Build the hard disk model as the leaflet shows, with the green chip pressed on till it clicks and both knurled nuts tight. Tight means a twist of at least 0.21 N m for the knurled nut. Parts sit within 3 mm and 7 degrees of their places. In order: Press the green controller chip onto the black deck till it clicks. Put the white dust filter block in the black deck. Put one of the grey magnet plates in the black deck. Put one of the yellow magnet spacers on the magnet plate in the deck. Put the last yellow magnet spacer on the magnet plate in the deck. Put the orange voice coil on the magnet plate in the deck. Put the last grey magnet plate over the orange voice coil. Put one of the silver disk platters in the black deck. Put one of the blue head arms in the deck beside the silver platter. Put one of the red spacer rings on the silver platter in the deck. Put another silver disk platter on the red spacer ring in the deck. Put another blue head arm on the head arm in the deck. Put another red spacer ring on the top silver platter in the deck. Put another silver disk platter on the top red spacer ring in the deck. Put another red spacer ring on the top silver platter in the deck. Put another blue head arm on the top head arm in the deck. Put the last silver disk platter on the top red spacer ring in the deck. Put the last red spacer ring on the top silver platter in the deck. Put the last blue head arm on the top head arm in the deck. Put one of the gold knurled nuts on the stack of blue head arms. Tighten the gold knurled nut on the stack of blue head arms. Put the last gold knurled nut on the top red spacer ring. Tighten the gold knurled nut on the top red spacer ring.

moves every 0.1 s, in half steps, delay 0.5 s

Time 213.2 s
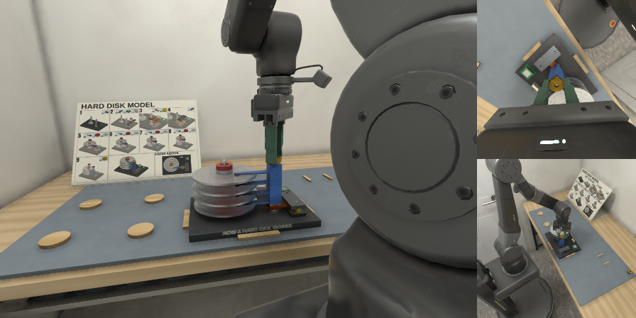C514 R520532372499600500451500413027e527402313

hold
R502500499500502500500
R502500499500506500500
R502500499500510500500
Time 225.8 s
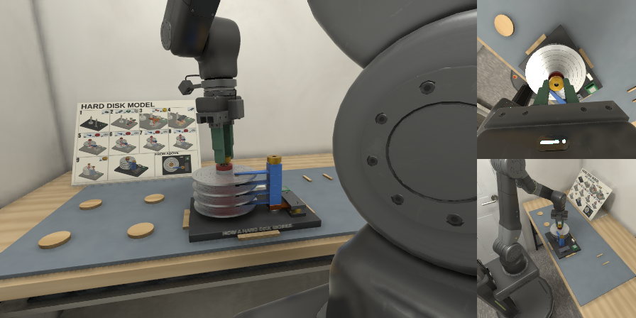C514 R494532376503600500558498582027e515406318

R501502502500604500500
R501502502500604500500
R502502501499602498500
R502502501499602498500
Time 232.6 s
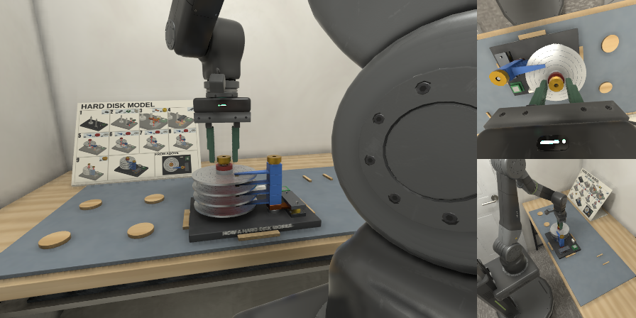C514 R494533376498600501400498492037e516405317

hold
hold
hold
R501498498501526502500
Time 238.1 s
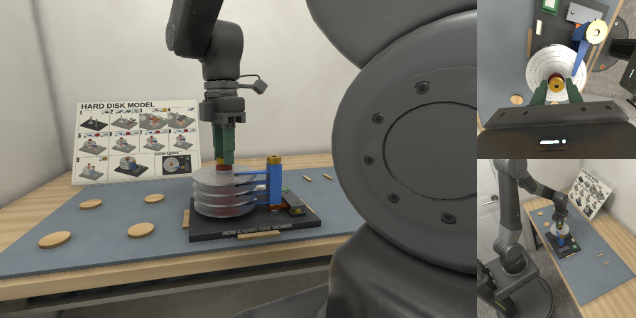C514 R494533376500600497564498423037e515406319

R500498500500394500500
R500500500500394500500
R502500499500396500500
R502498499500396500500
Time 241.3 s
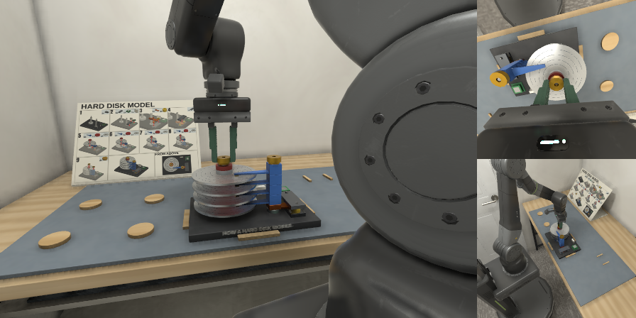C514 R494533377498600502400498501027e516405317

R500500500500606500500
R500500500500606500500
R500500500500604500500
R500500500500604500500
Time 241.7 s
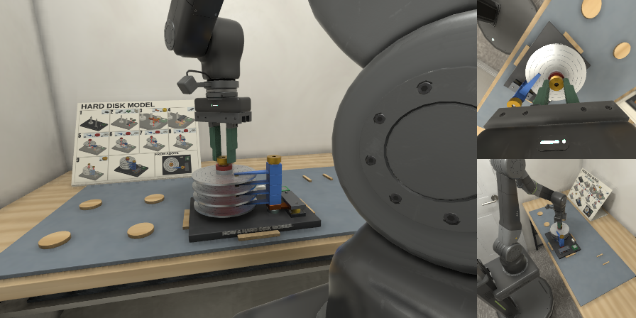C514 R494533377500600502428498569027e516405317

R500500500499604498500
R500500500499606498500
R501500502502606499500
R501500502502604499500
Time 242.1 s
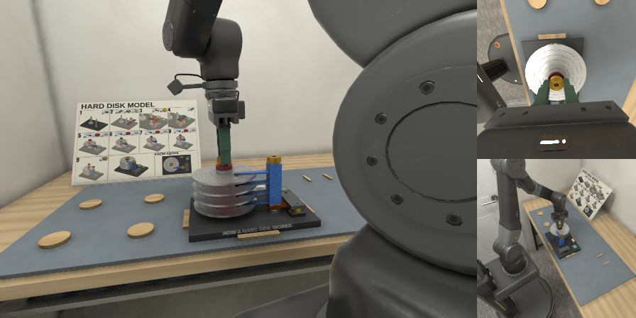C514 R494533376502600502498498600027e515405317

R501500502502604499500
R501500502502604499500
R501500502502606499500
R502500501501606498500
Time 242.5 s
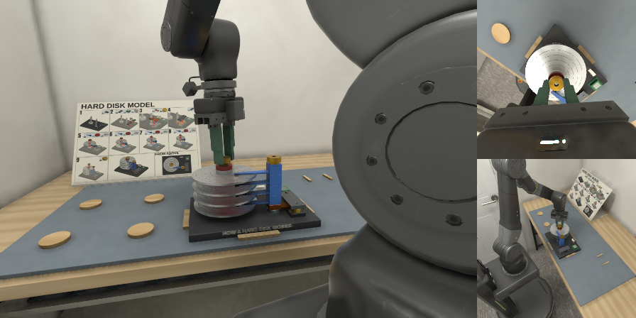C514 R494533376503600499569498572027e515406318

R502500501499604498500
R502500501499604498500
R502500501499606498500
R502500501499606498500
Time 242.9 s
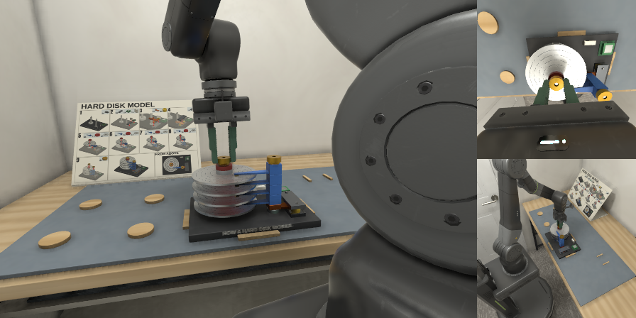C514 R494533376502600498600498503027e515406319

R504500501499604498500
R504500501499604498500
R504500501499606498500
R504500501499606498500
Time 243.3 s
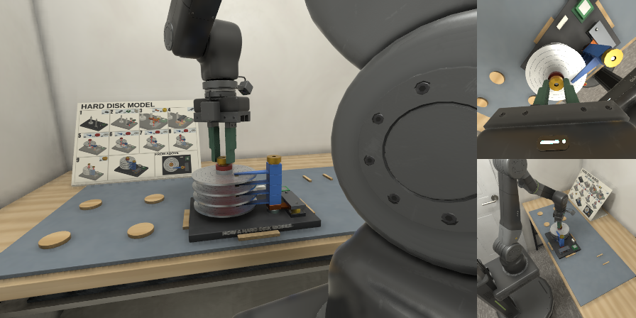C514 R493533376499600497572498431027e515406319

R504500499499604498500
R504500499499594498500
R504500499498556499500
R504500499498520501500
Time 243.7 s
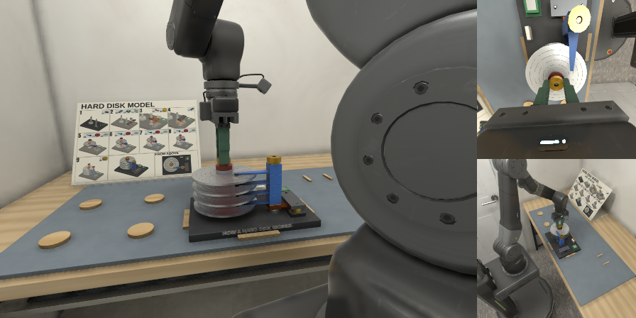C514 R493533376497600498502498400027e516406318

hold
hold
R502498499500500500500
hold
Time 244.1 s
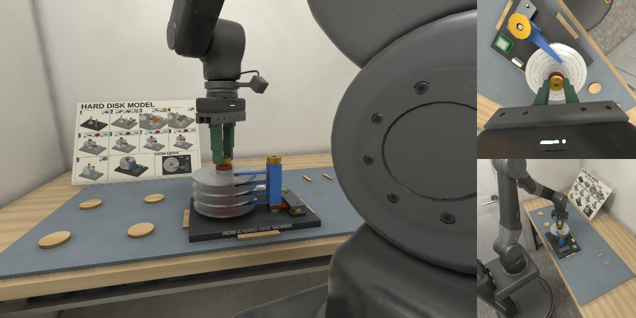C514 R493533377497600500437498423027e516406318

hold
hold
R502500499500500500514
R502500499500500500510
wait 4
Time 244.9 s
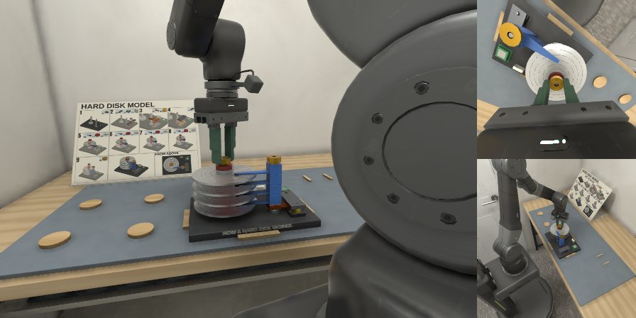C514 R493533377497600500433498425027e516406318

R501498498500494500500
R501498498500460500500
R501498498500420500500
R501500498500400500500
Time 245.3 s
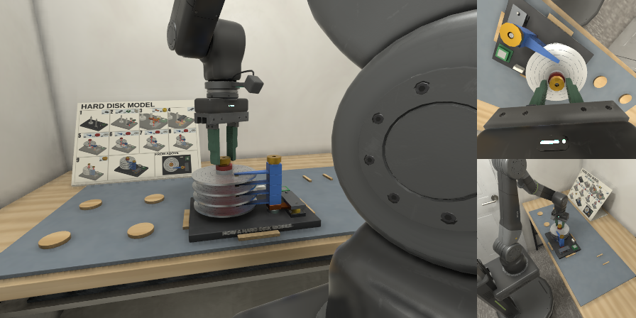C514 R493533377497600500433498425037e516406318

R501500498500396500500
R501500498500394500500
R501498498500394500500
R502498499500396500500
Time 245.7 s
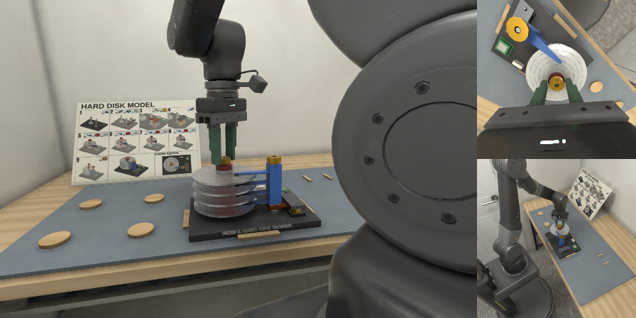C514 R493533376497600499459498409037e516406318

R502500499498396501500
R501500498498396501500
R502500499500396500500
R502498499500396500500
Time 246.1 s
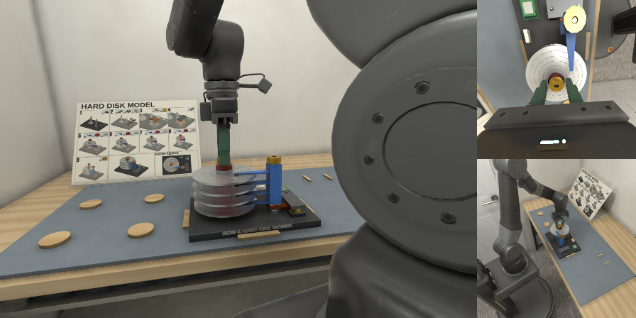C514 R494533376499600498536498407037e515406319

R502498499500396500500
R501500498500396500500
R501500498500394500500
R500498500500394500500
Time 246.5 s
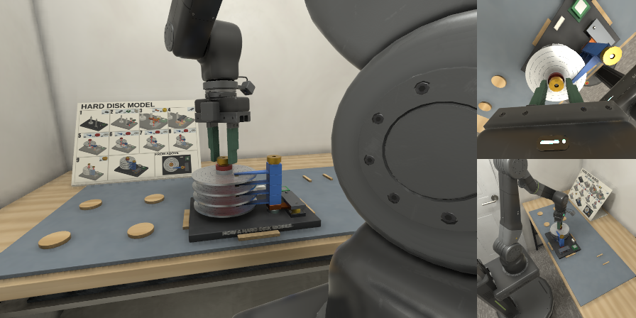C514 R494533376501600497591498459037e515406319

R500498500500396500500
R502500499500396500500
R502500499501396502500
R500498500501396502500
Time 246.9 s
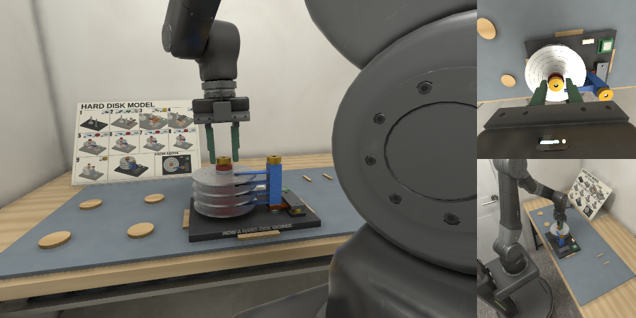C514 R494533376503600499594498535037e515406319

R500498500500396500500
R499498498500396500500
R499500498500396500500
R502500499500396500500
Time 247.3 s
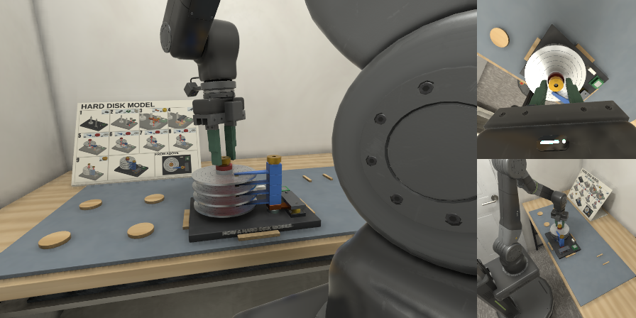C514 R494533376503600501541498591037e515406318

R502500499500394500500
R500498500500394500500
R499498498500396500500
R499498498501396502500
